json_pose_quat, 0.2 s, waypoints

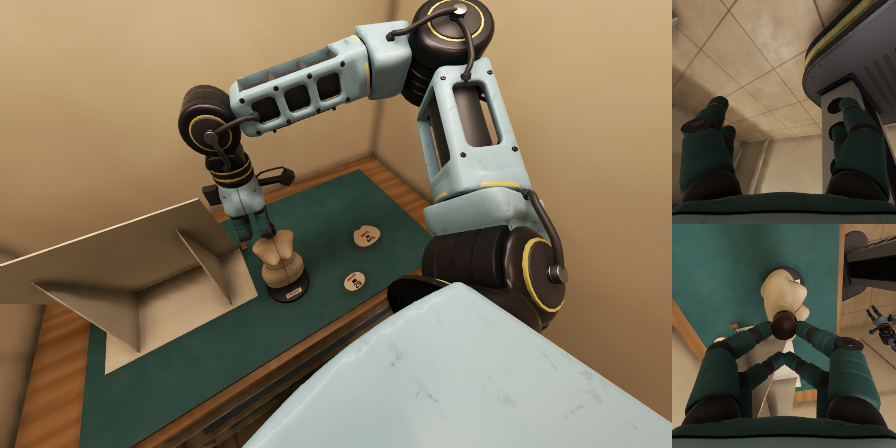R 414 -145 1122, 0 1 -100, -90 44 1, 17, tips 19 -17 130, 19 17 131, -19 5 126, -19 -5 126. L -78 289 505, -42 -12 -90, 62 -76 -19, 112, tips 19 66 131, 19 -66 131, -19 -66 131, -19 66 131. Base. Head -46 50. Camera 106 -55 1479, 44 -46 -77, -72 -70 0
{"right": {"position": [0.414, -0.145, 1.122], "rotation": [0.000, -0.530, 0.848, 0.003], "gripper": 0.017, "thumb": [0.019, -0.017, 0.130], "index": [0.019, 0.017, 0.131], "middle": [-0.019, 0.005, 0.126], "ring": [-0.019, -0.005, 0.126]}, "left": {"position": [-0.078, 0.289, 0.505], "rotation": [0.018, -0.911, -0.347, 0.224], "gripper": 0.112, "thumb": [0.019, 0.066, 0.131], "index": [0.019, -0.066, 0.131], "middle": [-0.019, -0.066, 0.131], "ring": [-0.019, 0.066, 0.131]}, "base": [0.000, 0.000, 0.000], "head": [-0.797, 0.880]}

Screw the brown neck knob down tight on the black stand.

{"right": {"position": [0.417, -0.146, 1.125], "rotation": [0.001, -0.458, 0.889, 0.001], "gripper": 0.003, "thumb": [0.019, 0.005, 0.119], "index": [0.019, -0.017, 0.110], "middle": [-0.019, -0.015, 0.113], "ring": [-0.019, 0.016, 0.112]}, "left": {"position": [-0.079, 0.289, 0.505]}}
